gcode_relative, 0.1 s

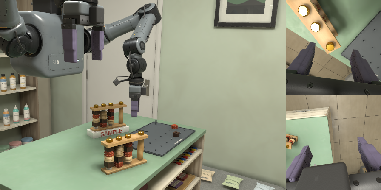R 511 -428 515, 0 0 -100, 0 -100 0, 94. L 392 93 240, 0 0 -100, -35 94 0, 70. Base. Camera 926 -977 563, -41 89 -20, 90 43 4

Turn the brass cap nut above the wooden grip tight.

T2 G91 G1 X-1.2 Y-1.2 Z0.7 A0.0 B0.0 C0.0 S69.9
